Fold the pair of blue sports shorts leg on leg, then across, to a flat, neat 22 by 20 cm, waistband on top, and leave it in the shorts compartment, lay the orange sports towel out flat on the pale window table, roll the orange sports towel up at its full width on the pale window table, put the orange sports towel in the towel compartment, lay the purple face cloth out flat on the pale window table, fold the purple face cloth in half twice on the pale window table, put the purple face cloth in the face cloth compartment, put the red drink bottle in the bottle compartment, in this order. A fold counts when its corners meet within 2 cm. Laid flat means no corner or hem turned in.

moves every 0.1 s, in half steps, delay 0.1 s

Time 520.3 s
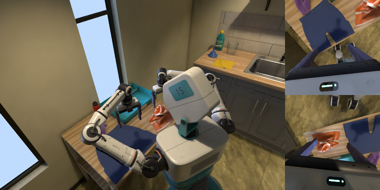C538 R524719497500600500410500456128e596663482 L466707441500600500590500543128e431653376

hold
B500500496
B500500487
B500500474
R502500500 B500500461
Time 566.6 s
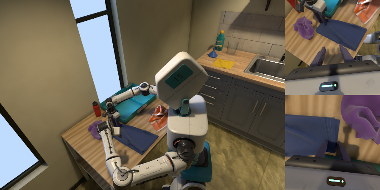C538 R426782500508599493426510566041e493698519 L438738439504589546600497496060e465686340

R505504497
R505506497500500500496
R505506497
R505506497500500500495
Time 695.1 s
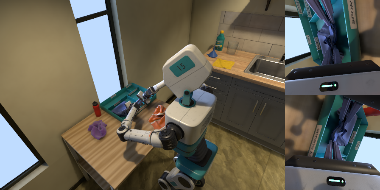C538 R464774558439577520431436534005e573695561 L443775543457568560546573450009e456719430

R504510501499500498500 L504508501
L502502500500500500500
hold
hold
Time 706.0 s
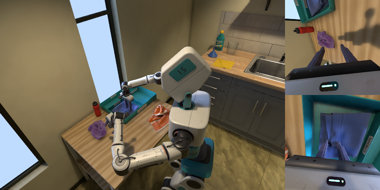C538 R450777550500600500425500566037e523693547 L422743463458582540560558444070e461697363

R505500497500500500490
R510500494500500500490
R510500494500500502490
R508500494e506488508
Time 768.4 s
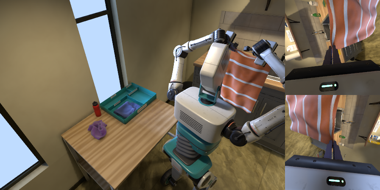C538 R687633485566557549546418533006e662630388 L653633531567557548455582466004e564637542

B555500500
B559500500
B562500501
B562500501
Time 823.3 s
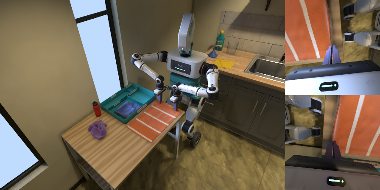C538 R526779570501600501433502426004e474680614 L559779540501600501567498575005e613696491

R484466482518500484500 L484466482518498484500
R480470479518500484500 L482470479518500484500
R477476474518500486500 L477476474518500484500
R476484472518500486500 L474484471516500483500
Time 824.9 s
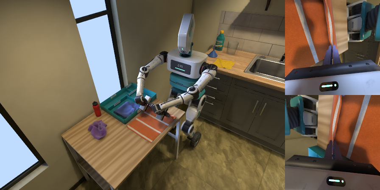C538 R507775548542577547449564442004e492703587 L540775519542577548551436558004e582707509

R497508495505500497500 L495508495
L500502500
hold
hold
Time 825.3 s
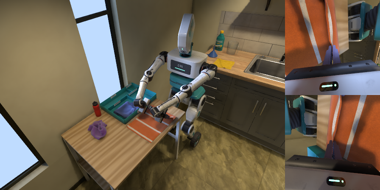C538 R506777547544575550450567444004e501708582 L539778518545574550549433556004e573711520

hold
hold
R501496504502500500514 L503496503502500500514
R506492508502500500532 L506492508502500500532
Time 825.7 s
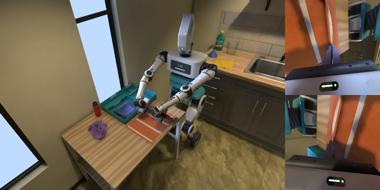C538 R506777547544575550450567444004e501708582 L539778518545575550549433556004e573711520

R510488509 L510488510
R508488510 L510488510
R504494507 L505492505
L501496502
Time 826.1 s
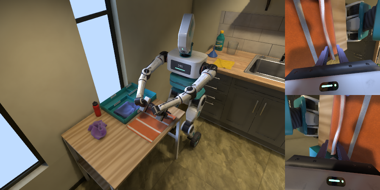C538 R508775549544575550450567445036e495705585 L541775520544575550550433556036e579709512

hold
hold
hold
hold
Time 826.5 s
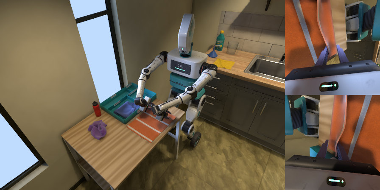C538 R508775549544574550450567445036e495704586 L541775520544574550549433555036e580709511

hold
hold
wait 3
R494494490490500508500 L492496492490500508500e517476479
R488490483480500516500 L486492482480500516500
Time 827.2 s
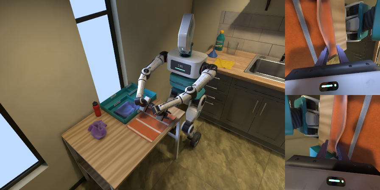C538 R508775549543575550450566444036e495704586 L541775520544575549550434556036e580709511

R486486482478500517500 L486488480477500519500
R486488482478500517500 L483488484479500520500
R484490480478500517500 L484488482479498520500
R484490482477500519500 L484488482479498520500
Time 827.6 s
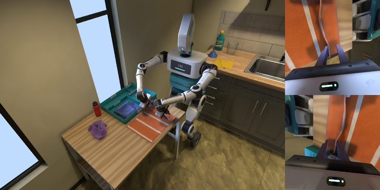C538 R505772545532588536442548434036e486695592 L537773515532588535558452566036e588701503

R485488484477500519500 L485488484479500520500
R488488489477500519500 L489488487479500520500
R495490495479500518500e482456535 L497490495479500520500
R503490503479500518500e482458535 L503490503479500520500e541468483
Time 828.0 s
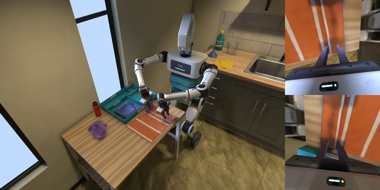C538 R502770542517597520436526428036e481687600 L535770512518596519564474572036e596695498

R509488512479500520500 L510488510477500519500
R514488518479500518500 L514488518480500516500
R512494511488500509500 L511494513490500510500
hold
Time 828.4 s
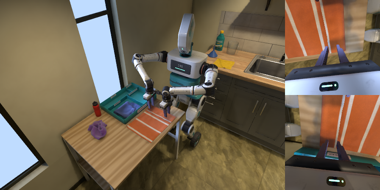C538 R504767544504600504434506425036e477678608 L537768515504600504566494575036e605688494

hold
hold
hold
hold
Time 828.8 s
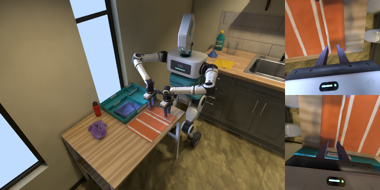C538 R504768544504600504434505425036e477677609 L537768515504600504566495575036e606688494

R503514513498500501500 L508514510498500501500
R507528524495500505500 L517528516495502505500
R509534525495500505500 L519534515495502505500
R506536518495502505500 L516534512497500505500
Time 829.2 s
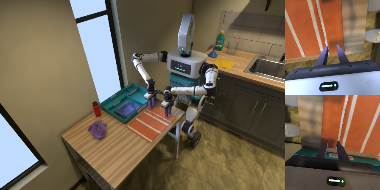C538 R505772548501600501434502425036e476678611 L539772517502600501567498575036e607689493

R505540513 L510538509
R504538511500500500500 L509538504
R501524504 L506524501
hold
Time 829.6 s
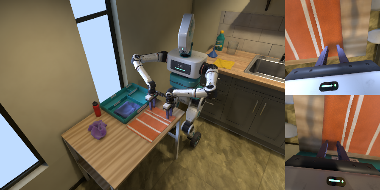C538 R506780550500600500433500425036e475681611 L542780519500600500566500575036e609693492

L500500500
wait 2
R500500500 L500502500
R500502500 L500506500
R500504500 L500506500
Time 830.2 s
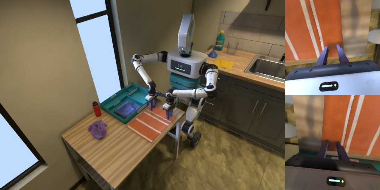C538 R506780550500600500433500425036e475681611 L542780519500600500567500575036e609693492

L500506500
R500502500 L500506500
R500502500 L500506500
R500504500
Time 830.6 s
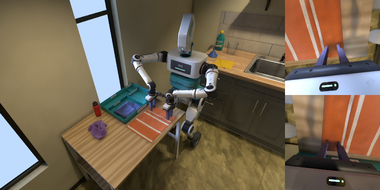C538 R506781550500600500433500425036e475682611 L542781519500600500567500575036e609694492

R500504500500500500490 L500504500500500500490
hold
hold
R500502500
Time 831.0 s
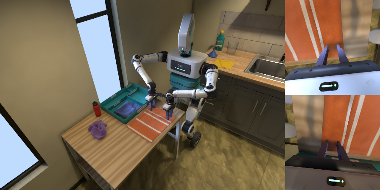C538 R506781550500600500433500425031e475682611 L542781519500600500567500575036e609694492

R500504500
hold
R500504500500500500492 L500506500500500500490
hold
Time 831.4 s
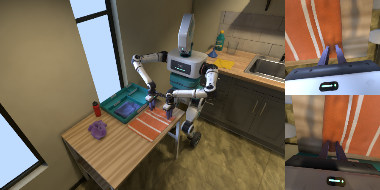C538 R506781550500600500433500425019e475682611 L542781519500600500567500575019e609694492

R498504500500500500497
L502506500
R498504500500500500493 L502504500500500498491
L500506500
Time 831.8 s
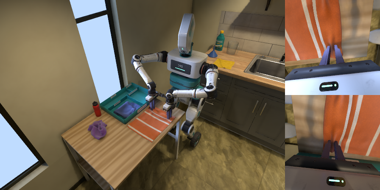C538 R506781550500600500434500425011e475682611 L542781519499600500567501575012e609694492

R498504500500500500495 L500508500500500500494
R498504500500500500495 L502506500502500500494
hold
L502506499500500498500
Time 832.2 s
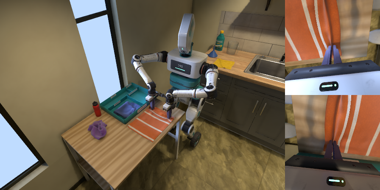C538 R506781550500600500434500425005e475682611 L541781519499600500567500574008e609694492

hold
R498504500500500500490
hold
R498506500
hold
R498504500
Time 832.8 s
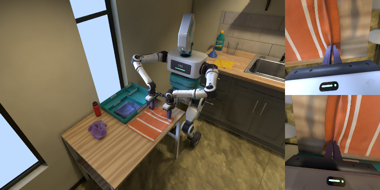C538 R506781550500600499434500425005e475682611 L541781519500600500567500574008e609694492

L502508499
hold
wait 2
R500490502510500494500 L506494501508498492500
R501478506520500486500 L510480502516498483500
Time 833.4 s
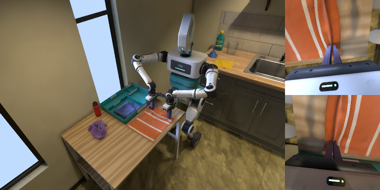C538 R506781550501600500433501425004e475682611 L542781519501600501567499574008e609694492

R504474507522500483500 L507476504521500480500
R506474508521500482500 L508476508521500480500
R508476510521498482500 L512478511521500482500
R509480512521498480500 L512480511521500482500
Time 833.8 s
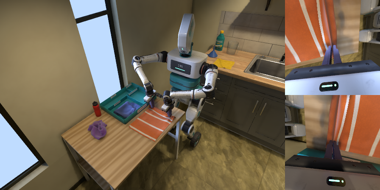C538 R507775552514598516435521427004e476684609 L544776520515598516565478573008e606695493

R511482513521500480500 L512482511521500482500
R511486515522500483500 L511484513521500482500
R511490513521500482500 L511490513519500480500
R511496513521500482500 L512496511519500480500
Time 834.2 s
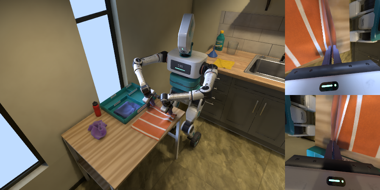C538 R510771555527591531440542432004e478687605 L546772523527591531560458568008e602697495

R509500512521500482500 L511500513521500482500
R509500512522500483500 L512500511521500482500
R510500510521500482500 L512500511521500482500e471518518
R508500510518500484500 L508500510518500484500
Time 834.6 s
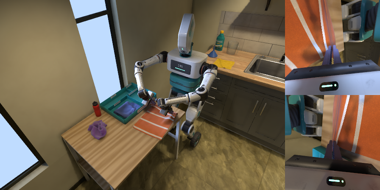C538 R512771557540580545447560440004e481693599 L548771526539580545553440560007e596702498

R504502507512500491500 L505500505511500488500
hold
R502500500
hold
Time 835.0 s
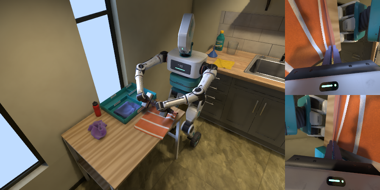C538 R513771558544574550451567445004e484698596 L549771527545574551549432555007e592704501

L500502500
R500500500498498501500 L500502500498500501500
R500504502492496508500 L501506502490498508500
R499506504485496513500 L505508505483496512500
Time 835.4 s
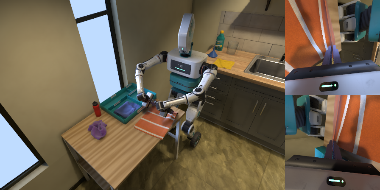C538 R513771558543576550450565443004e483697596 L549772527543575549550434557007e592704501

R501508504480494516500 L505508505480494516500
R501510504478492517500 L503510505479492518500
R500510502478494517500e484466525 L503510505479492518500
R500508502480494516500 L503510505478494515500e537478484
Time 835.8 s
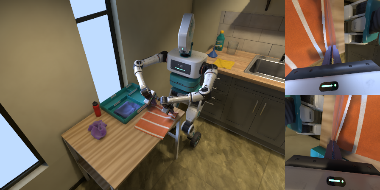C538 R513773559530587539446549431004e479691602 L550774528531587538554451568007e601700495

R499510504480494516500 L503510505478494515500e527478488
R500512502478494515500 L501512504479494518500e529476488
R501510502478494515500 L501512502480494516500e523482491
R501510502478494517500 L501510502478494515500
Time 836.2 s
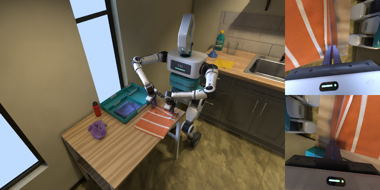C538 R513776560518595525445530423004e476685608 L551777529518595524556470578007e608696492

R500512502478494515500 L500512502478494515500
R500514502476494515500 L500512502478494515500
R500514502476494515500 L500514502476492515500
R500514502480494514500 L500512502478494513500
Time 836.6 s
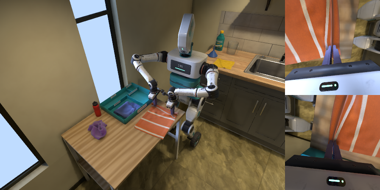C538 R514778560505600508446509416004e474681613 L551779529505600507554491584007e612693491

R501512502488496507500 L500508500488498507500
hold
hold
hold
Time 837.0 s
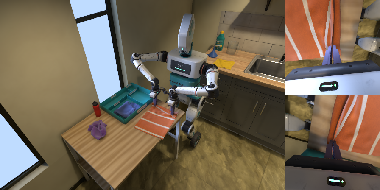C538 R514779560500600500448499415004e473680615 L551780530500600499553501585007e611692491

L503504505500498500513
L508504510500498500531
L511504515
L511504515
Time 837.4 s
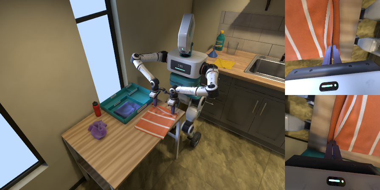C538 R514779560500600500448499415004e473680615 L552780531500600499552501585017e612692491

L506502510
hold
hold
hold
L500486500
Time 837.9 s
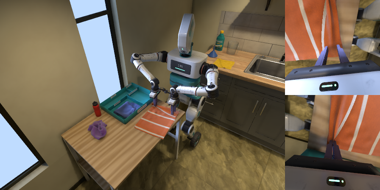C538 R514779560500600500448500415004e473680615 L553780533500600499552501585038e611692491

L500472500
L498466500
L500470500e504476501
L500482500
